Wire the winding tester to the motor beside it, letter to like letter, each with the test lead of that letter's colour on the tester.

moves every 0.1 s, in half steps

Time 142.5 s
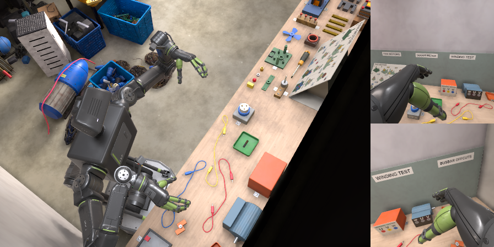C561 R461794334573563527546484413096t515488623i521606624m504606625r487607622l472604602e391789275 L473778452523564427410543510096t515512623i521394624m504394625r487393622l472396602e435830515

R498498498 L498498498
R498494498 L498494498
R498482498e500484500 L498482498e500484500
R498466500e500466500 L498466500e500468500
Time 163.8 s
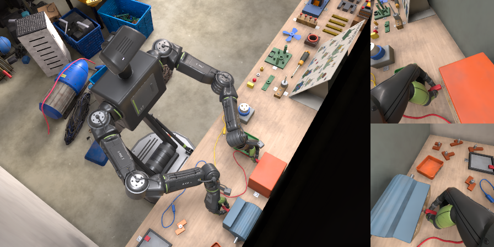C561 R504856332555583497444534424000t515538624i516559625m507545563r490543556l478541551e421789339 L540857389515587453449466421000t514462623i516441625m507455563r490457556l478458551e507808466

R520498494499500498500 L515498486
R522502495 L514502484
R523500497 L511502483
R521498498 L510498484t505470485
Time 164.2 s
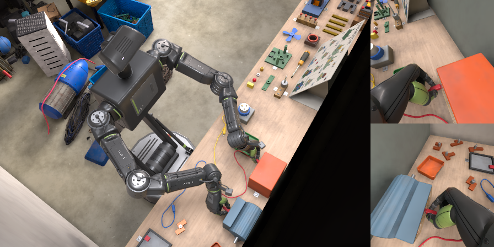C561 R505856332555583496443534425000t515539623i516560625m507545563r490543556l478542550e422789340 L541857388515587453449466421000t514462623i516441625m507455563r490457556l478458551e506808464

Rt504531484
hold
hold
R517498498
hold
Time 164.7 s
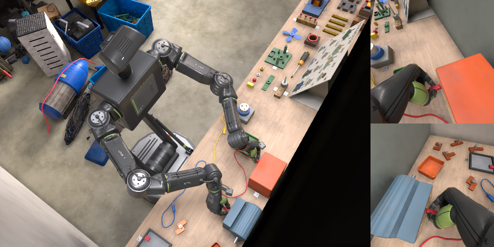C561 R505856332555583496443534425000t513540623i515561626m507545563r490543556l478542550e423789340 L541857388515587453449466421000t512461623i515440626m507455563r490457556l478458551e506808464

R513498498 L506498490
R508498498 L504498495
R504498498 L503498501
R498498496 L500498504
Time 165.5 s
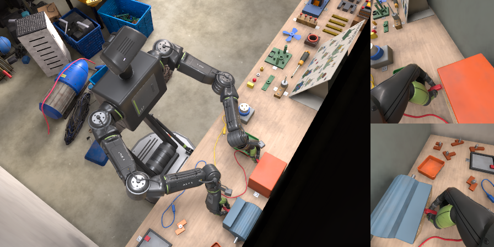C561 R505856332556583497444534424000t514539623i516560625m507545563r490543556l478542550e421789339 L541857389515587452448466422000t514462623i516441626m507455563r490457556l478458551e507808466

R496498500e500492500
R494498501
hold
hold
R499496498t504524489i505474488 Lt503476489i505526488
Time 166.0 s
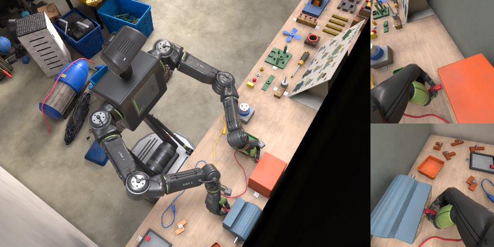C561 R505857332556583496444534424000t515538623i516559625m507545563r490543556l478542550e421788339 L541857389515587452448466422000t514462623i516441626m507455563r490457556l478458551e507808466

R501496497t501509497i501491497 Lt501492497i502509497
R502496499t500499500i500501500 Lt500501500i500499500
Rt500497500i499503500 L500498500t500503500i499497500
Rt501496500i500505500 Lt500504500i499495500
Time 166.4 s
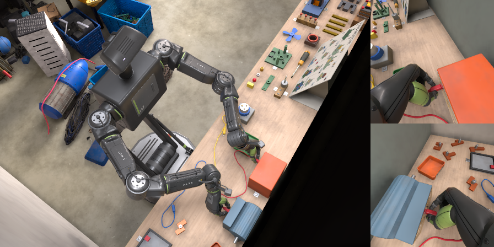C561 R505856331556583496444534424003t514536624i515562625m507545563r490543556l478542550e421788339 L541857389515587452448466422003t513465623i515438626m507455563r490457556l478458551e507808466

Rt501492500i500506500m500499505r500498504l500498503 Lt501507500i499494499m500502503r500501502l501502502
Ri500502500m500499504 Lt501506501i500497500m500503505r500502506l500501503
Rt500496501m500499507r500498507l501498506 Lt501504501m500501507r500501504l500502506
Rm500500504r500500504l501499503 L497496504i500501500
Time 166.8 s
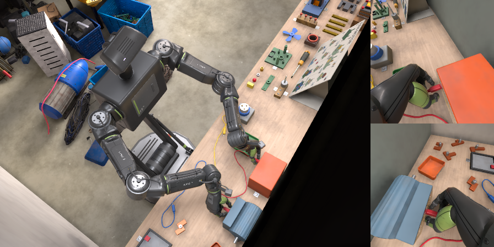C561 R505856331556583496444534424011t515528624i515566625m507544568r490541560l478540554e421788339 L541857388515587452448466422011t514471624i515433626m507458568r490459561l478460555e507808466

Rm500501504r500500504 Lm500500503r500500502l500500503
R496488505500498500500m500500502l500500502 L494488505500502500500m500500502l501500502
R488474508498492501500m500500502r500500502 L488474508500506500500m500500502r500500502
R482462509499482503500m500500502r500500502 L483460511502516499500m499500502r500500502
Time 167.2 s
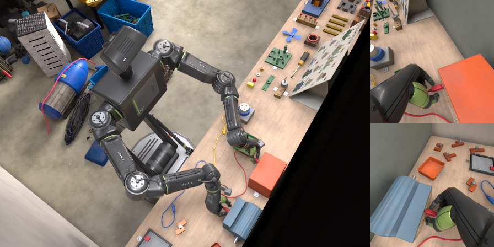C561 R504854332556583497446534423011t515528625i515565625m507544572r490541565l478539558e420787338 L540854389514587452447466423011t515472624i515434625m507458572r490459563l479461558e508807468

R480456510499468507500r500499501l500500502 L479452511504530498500r500500502l500500501e519476528
R479456506497458508500m499500502r500499501 L477450512504538495500m500499502r500500502
R476458506497454508500 L471454510504542495500
R471460506496454509500m500500501e457474482 L466460504504542495500r500501501
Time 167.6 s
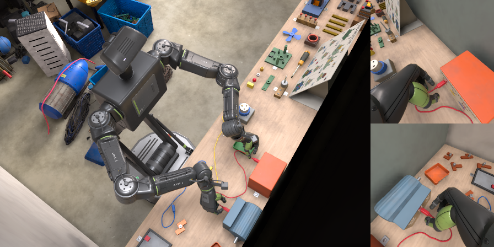C561 R499846334550586511468530410011t515528625i515565625m506544574r490540566l478539559e411782334 L535845391504588452428470438011t515472624i515434625m507457574r490459565l479461559e512803474

R468466503495454507500l501500500e452476482 L459468499503544496500r500501501
R462474501495454507500e446480483 L453476497502542495500
R459482499495454507500 L452486493502542495500
R456488498493454508500 L449492492502542495500
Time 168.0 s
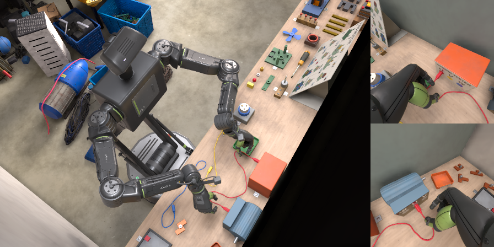C561 R493841334540589522495526404011t515528625i515565625m506544574r490540566l479539559e399777330 L527840391494589454412473460011t515472624i515434625m507457574r490460566l479461559e514801479

R455486496492454506500 L449490492502542495500e504490512
R455494496494454505500 L449496492502542495500
R456496498493454504500 L449496492501542493500
R456496498491454505500 L449498492499542494500
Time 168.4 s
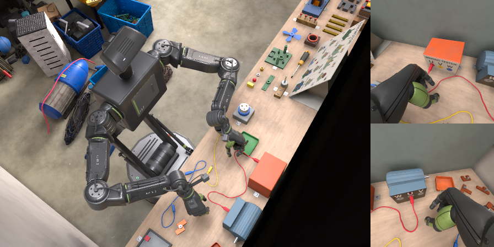C561 R483839333527592529527522406011t515528625i515565625m506544574r490540566l479539559e386777327 L515839389484590459403478489011t515472624i515434625m507457574r490460566l479461559e514800481

R456494498490454503500 L449496492499542494500
R455496500490454503500 L447496493499542494500
R455496500492454502500 L447498493497542495500
R456498498491456500500 L450500494498542496500e502500508
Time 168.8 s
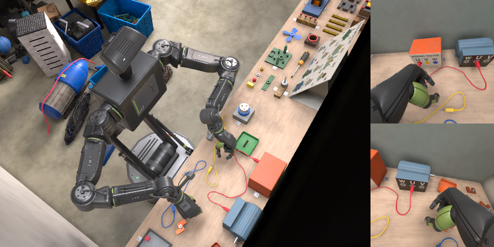C561 R471839333513594531560517422011t515528625i515565625m506544574r490540566l479539559e374778327 L502839386475590465404484525011t515472624i515434625m507457574r490460566l479461559e515801482

R457498500491456500500 L450500494498542496500e502496504
R457500500491454500500 L449500492497542495500e501498502
R455502500490454498500 L448504491497544495500
R455504500490454498500 L448506491495544496500
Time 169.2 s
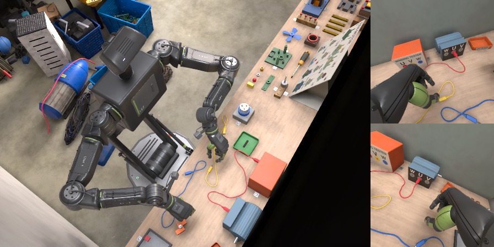C561 R462839332504596527583512445011t515528625i515565625m506544574r490540566l479539559e363780328 L491839385469591473417487554011t515472624i515434625m507457574r490460566l479461559e515800483

R457508500490454498500 L449508492495542496500
R457510500490454498500 L450512494495542496500
R458514501491454496500 L452518493494542496500
R462520501491454496500 L456524493494542496500
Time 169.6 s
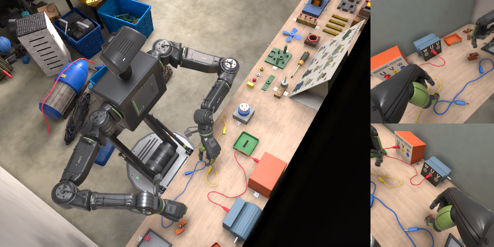C561 R452842331498598521597507476011t515528625i515565625m506544574r490540566l479539559e354782330 L480842383464591480438492578011t515472624i515434625m507457574r490460566l479461559e514803482

R465524502493454495500 L461530495495542498500e497506495
R470530502493454495500 L464536496495540498500
R475534504493454495500 L466538495495540498500
R483534506493462495500e504502495 L471538497495530498500
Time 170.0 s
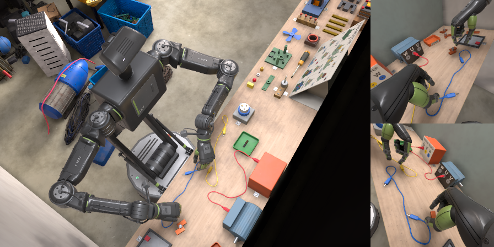C561 R446849331496599515600503509011t515528625i515565625m506544574r490540566l479539559e351784331 L471850382461591488464497593011t515472624i515434625m507457574r490460566l479461559e513805481

R490532507496480497500e507500496 L481530498497514499500
R496522505 L488518499
hold
hold
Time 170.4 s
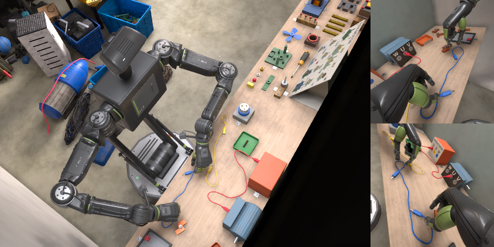C561 R444854331496599514598502518011t515528625i515565625m506544574r490540566l479539559e352785331 L469855381461591490470498595011t515472624i515434625m507457574r490460566l479461559e512808480

hold
hold
R498520510 L488520504500504500500
R497542515 L477540503500508500500
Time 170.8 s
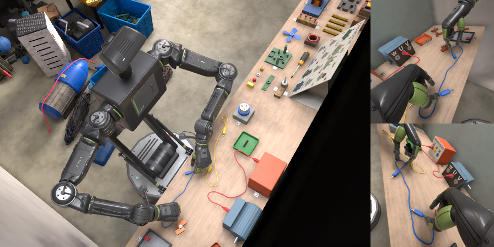C561 R444857332495599514598502518011t515528625i515565625m506544574r490540566l479539559e352785331 L467858381461591491472497596011t515472624i515434625m507457574r490460566l479461559e512809480

R497548517 L474544502498508501500
R498542514 L479536502
R497532513 L486532503500502500500
R497524511 L490524503
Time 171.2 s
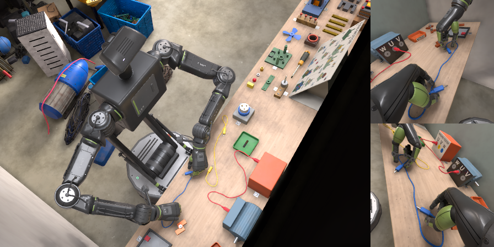C561 R444866335496599514598502518011t515528625i515565625m506544574r490540566l479539559e354787330 L463866381460591492475498597011t515472624i515434625m507457574r490460566l479461559e509815479

R497518508 L492518502
R499512507 L494512501
L496506502
R500500504
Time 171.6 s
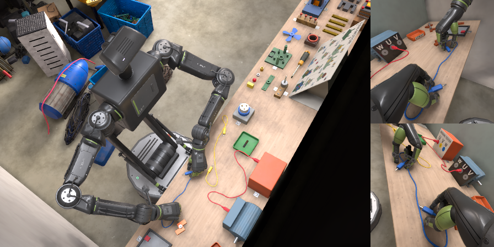C561 R444868336496599514598502518011t515528625i515565625m506544574r490540566l479539559e355788330 L462868381460591491475498597011t515472624i515435625m507457574r490460566l479461559e508816478

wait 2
R499500503t500506500i500495500 L497500504t500495500i500504500
L496500505
Rt500507499i500495500 Lt500495500i500505500
Rt500507499i500495500 Lt500496500i500505500
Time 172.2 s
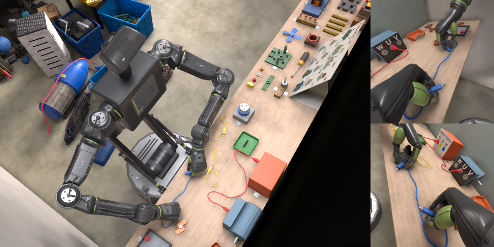C561 R443868336495599514598502518005t515532625i515561626m506544574r490540566l479539559e355788330 L462868381460591491475498597005t515467624i515438625m507457574r490460566l479461559e508817478

Rt500506499i500495500 Lt500496500i500505500
Rt500501499i500498499 Lt500496500i501506500
Rt501507498i501493498m500500499r500500499l500500499 Lt501497499i501505499
Rt501513495i502488495m500500497r500500497l500500497 Lt501491497i502510496m500500498r500500498l500500498
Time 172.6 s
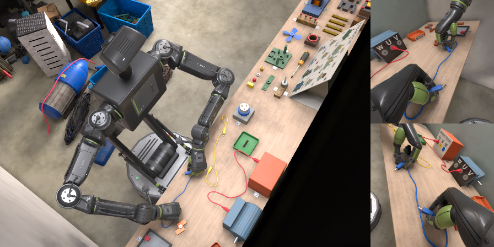C561 R444868336496599514598502518003t515534624i516559626m506544574r490540566l479539559e355788330 L462868381460591491475498597002t515465625i516440626m507457574r490460566l479461559e508817478

Rt502516495i503485494 Lt502485494i503515493m500500497r500500497
Rm500500497r500500497l501500497 Lt501484494i502515494m500500497r500500497l501500497
R499496503i503485494m500500497r500500497 L499496503m500500497r500500497
R499476503500504500500m500500497r500500497l500501498 L501474502500498500500m500500497r500500497l501499498
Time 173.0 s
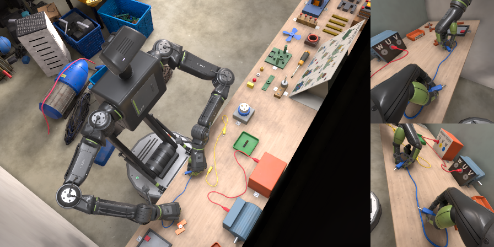C561 R444869336496599514598502518001t515535624i517558625m507544570r490540562l479539556e355788330 L462868381460591492475498597000t515464624i516442625m507456571r490460562l479461556e508817478

R502452504500510500500m500500497r500500497l500500498 L501446502500494500500t502487496i502513496m500500497r500500497l501499498
R504434503503524501500 L504424503503478501500t501492498i501508498m500500497r500500497l500500498e512468494
R503428501505540502500m500500497r500501497l500501498 L507412505505460502500t501494498i501507498m500500497l500500498
R504426500506546504500 L512406505505452502500t501492498i501508498m500500497r500499498l500500498
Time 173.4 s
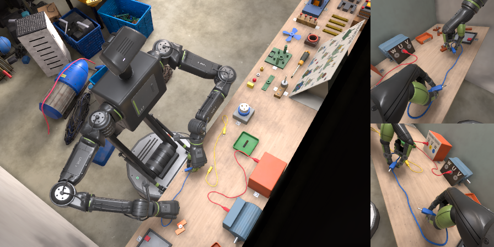C561 R444859336497599516600502505001t515535624i517557625m507544567r491540559l479540554e350785332 L463856381461591489464496593001t515464624i516441626m507456567r490460559l479460554e510811477

R507426501506548504500m500500497l500501498 L513406504505452502500t502490497i502510497m500500497l500499498
R511428499506548504500t503515495m500500497r499501499 L517408503505452504500t502489496i502511496r499499498
R511428499507548501500 L519408502505452504500t502487496i502513495m500499498r499499499e502450465
R511428499507548501500 L520408503505454504500t502486495i502514495r500499499l500499499e501442463
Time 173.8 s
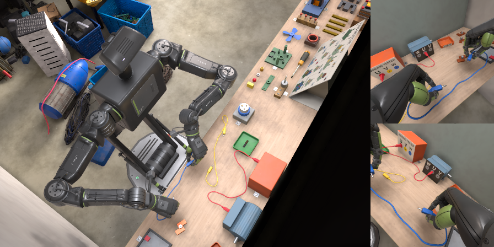C561 R446843335501598520595505470001t515535624i517557625m507544563r490541557l479541551e347783333 L466837381464591478433491574001t515464624i516442626m507456564r490459557l479459552e511803471

R511428499507550501500i501486495m500501499r500502499l500501499 L522408504505454504500t502484495i502515495r500499499
R512428501507550501500 L530412505505452506500r500499499
R514428502508548498500e519478493 L538416503504452507500i503515494r500499499e497432472
R516428501508546498500 L549426504503452505500
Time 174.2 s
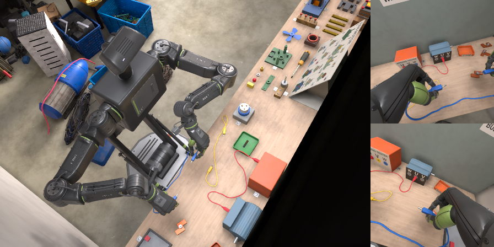C561 R449826334511597523575507435001t515535624i517558625m507545562r490543556l478542550e349781332 L474816381471590469410485542001t515464624i516441626m507455563r490458556l478458551e511790465

R517428498506548499500 L563436504503452505500t501487496i502513495e501412502
R521432498506548499500 L574458505502452508500t501492497i500508497e503430510
R528434497505548497500 L585474504501452506500t501493498e502468508
R538444496507548496500 L585502504501454506500i501507498r499500501e501502502
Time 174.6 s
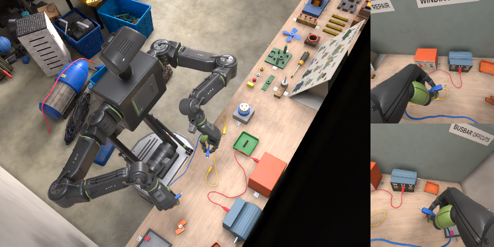C561 R454812333520595522548510413001t515535624i516558625m507545562r490543556l478542550e358774330 L490807380479590462402480507001t515464624i516441625m507455563r490457556l478458551e511778466

R547460492507548496500 L581524501498452505500m500500501l500500501e500510500
R551496490504548495500e571470493 L571548502498452505500r500500501e498524496
R549526491504548495500e572480495 L558560504498452505500e497530490
R542546494504548494500 L545572504498452505500e495522487
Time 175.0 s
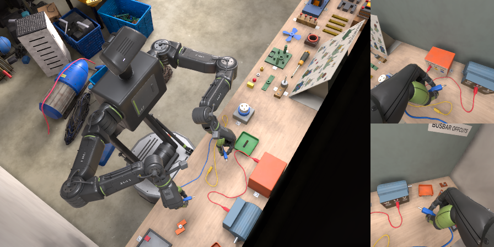C561 R466810330531594516514513402001t515535624i516558625m507545562r490543556l478542550e373768328 L506815380490589455407475473002t515464624i516441626m507455564r490458557l478458552e511782465

R530562498504548494500 L535582502498454505500
R521566498502548495500 L526584502496452506500i501509498e490536480
R520566499502548495500 L521584502496452505500i501508498
R519568502502548495500 L521586502496452505500
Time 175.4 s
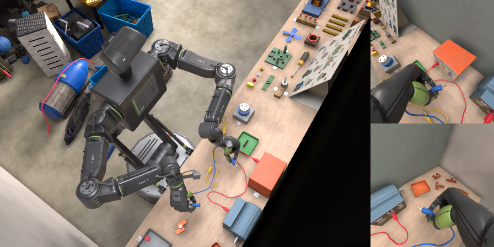C561 R472824328538592506479515403001t515535624i516558625m507545562r490543556l478542550e386771328 L513834380502588452424471443002t515465624i516441626m507455564r490458557l478458552e509789462

R519568502501548493500 L525586501496454505500
R519566502501546493500e560528507 L527582495496458505500
R516564501499542494500e557524511 L528576493495464503500
R512550501500526496500 L523554493496478502500
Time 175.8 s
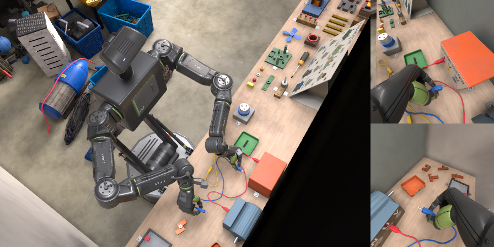C561 R476839327542590492449517415001t515535624i516558625m507545562r490543556l478542550e398777329 L519852378515587452446466423002t515465624i516441626m507455564r490458557l478458552e505800456

R507534501 L517530494
R504512503 L509508495t502491498i502509497
Lt501493498i501507497
hold
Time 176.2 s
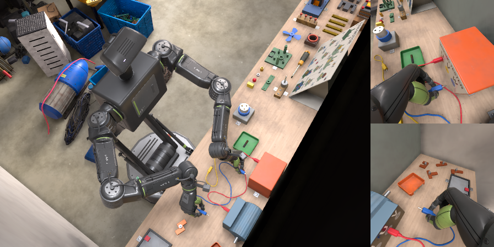C561 R477844327543590491446517418001t515535624i516558625m507545562r490543556l478542550e401779330 L522857377516587452449466421002t515465625i516441626m507455564r490458557l478458552e503802455

hold
hold
hold
L506498499
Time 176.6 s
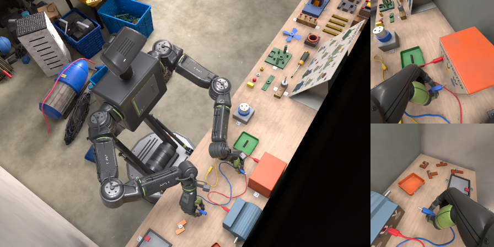C561 R477844327543590491446517418001t515535624i516558625m507545562r490543556l478542550e401779330 L522857377516587452449466421002t515465624i516441625m507455564r490458557l478458552e503802455

L513498495501502502500
L516496492
L516496492
L512498494
